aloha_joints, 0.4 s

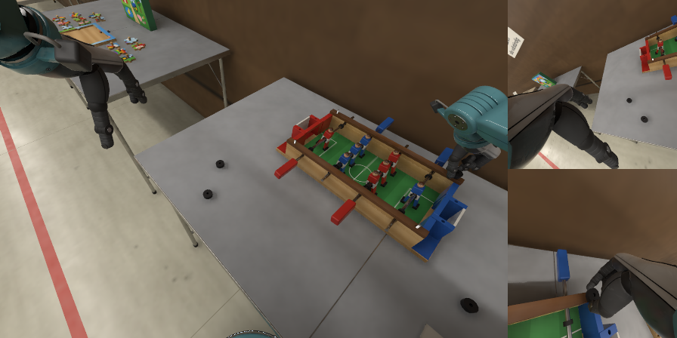R joints 82 50 -84 70 47 -92 111, 576 -484 96, 1 1 -100, 5 -100 -1, 5, tips -2 31 121, 17 57 123, 7 45 63. L joints 86 59 -49 131 71 -103 61, 449 244 319, -3 0 -100, -100 0 3, 96, tips 15 12 123, 21 -106 124, 4 -106 125. Torso joints 267. Base. Camera 162 6 556, 63 5 -78, 8 -100 0
[1.505, 1.023, -0.851, 2.287, 1.232, -1.796, 1.071, 1.00, 0.015, 0.012, 0.123, 0.021, -0.106, 0.124, 0.004, -0.106, 0.125, 1.438, 0.864, -1.466, 1.222, 0.822, -1.597, 1.931, 0.06, -0.002, 0.031, 0.121, 0.017, 0.057, 0.123, 0.007, 0.045, 0.063, 0.267, 0.000, 0.000, 0.000]

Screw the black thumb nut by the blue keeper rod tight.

[1.504, 1.025, -0.850, 2.288, 1.233, -1.794, 1.071, 1.00, 0.015, 0.012, 0.123, 0.021, -0.106, 0.124, 0.004, -0.106, 0.125, 1.466, 0.602, -1.402, 0.718, 0.889, -1.797, 2.179, 0.00, 0.016, 0.055, 0.114, 0.020, 0.040, 0.115, 0.007, 0.044, 0.063, 0.266, 0.000, 0.000, 0.000]
